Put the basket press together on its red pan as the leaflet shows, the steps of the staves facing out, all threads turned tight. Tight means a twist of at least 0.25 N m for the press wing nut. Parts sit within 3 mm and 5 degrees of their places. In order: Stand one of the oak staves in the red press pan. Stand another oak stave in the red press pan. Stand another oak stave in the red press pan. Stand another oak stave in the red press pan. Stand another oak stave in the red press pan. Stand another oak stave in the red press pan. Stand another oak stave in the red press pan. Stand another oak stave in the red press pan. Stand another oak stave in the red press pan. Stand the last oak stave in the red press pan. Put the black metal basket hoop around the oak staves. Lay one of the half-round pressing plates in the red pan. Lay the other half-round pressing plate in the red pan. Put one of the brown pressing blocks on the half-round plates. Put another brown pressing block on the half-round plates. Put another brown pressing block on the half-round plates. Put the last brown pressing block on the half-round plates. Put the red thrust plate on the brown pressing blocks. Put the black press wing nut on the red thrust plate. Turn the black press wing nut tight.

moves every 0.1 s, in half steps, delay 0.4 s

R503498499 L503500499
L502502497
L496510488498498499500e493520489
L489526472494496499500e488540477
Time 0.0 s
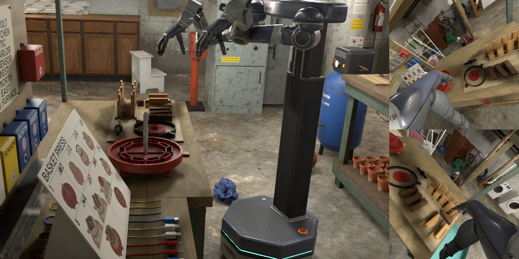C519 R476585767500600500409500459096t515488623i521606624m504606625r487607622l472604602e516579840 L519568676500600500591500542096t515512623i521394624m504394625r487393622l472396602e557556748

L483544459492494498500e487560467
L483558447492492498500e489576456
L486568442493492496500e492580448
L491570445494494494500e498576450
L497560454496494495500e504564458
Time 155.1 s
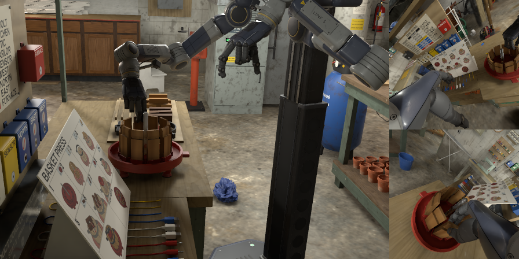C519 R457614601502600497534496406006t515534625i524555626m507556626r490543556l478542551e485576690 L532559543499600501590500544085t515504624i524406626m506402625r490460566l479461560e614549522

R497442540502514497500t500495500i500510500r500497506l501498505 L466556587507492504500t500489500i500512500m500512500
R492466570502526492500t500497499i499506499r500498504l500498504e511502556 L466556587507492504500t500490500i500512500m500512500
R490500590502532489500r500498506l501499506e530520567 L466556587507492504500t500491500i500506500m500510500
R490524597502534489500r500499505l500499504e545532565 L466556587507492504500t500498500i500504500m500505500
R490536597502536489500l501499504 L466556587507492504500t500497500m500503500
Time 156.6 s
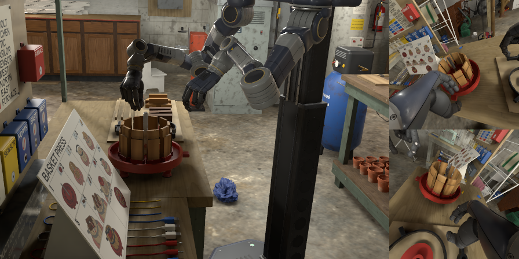C519 R450620653519598491467498406026t515526624i524567625m507567625r490540566l479539559e513590718 L501607611486598517578500563023t515472624i524434625m506434625r490460566l479461559e545572546

R491544588495532492500 L467558581508492507500e480518575
R494546564497524493500 L467562578506494506500e484514577
R498544538498514496500 L471562571506494506500e488512574
R500526516 L477558554506494506500e494510560
L484546535
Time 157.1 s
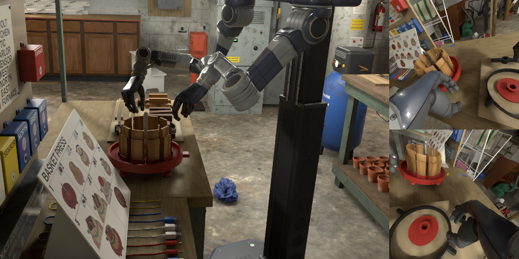C519 R446631679524595480437499422026t515526624i524567625m507567625r490540566l479539559e524593720 L491623634480596521573500569026t515474625i524433626m506433626r490460566l479461559e537579568

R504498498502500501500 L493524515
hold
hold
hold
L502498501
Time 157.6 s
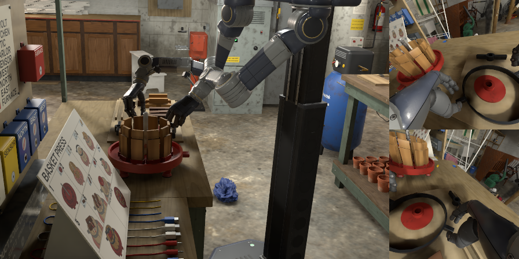C519 R445639687524594476431500428026t515526624i524567625m507567625r490540566l479539559e526594720 L483638649476594523570501572026t515474625i524433626m506433626r490460566l479461559e535581582

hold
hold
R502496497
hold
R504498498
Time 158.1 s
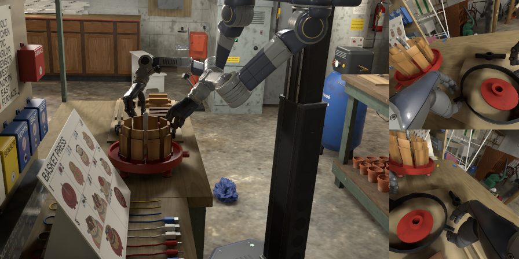C519 R445639687524594476431500428026t515526624i524567625m507567625r490540566l479539559e526594720 L483639650476594523570500572026t515474625i524433626m506433626r490460566l479461559e535581582

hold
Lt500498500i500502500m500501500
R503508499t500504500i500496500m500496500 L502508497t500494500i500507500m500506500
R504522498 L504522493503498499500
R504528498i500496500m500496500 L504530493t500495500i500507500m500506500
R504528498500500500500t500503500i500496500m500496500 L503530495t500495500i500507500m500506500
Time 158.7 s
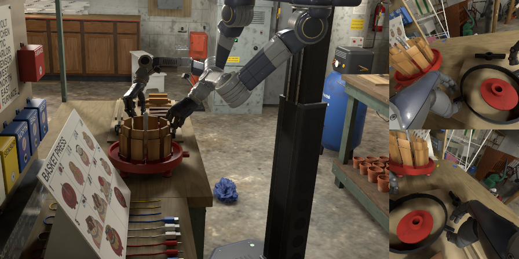C519 R445639686524594476431500428026t515526624i524567625m507567625r490540566l479539559e526594720 L483638650476594523570500572026t515474625i524433626m506433626r490460566l479461559e535581582

R503520499t500503500i500496500m500496500 L504522498t500495500i500507500m500506500
R503508499t500503500i500496500m500496500 Lt500500499i500508499m500506499
Rt500503500i500496500m500496500 Lt500497499i499504499m500501500
Rt500503500i500496500m499496500 Lt500490497i499506497m500503498r500500499l500500499
Rt500504500i500495500m499498500 Lt501482495i498507497m500504498r500500497l500500497
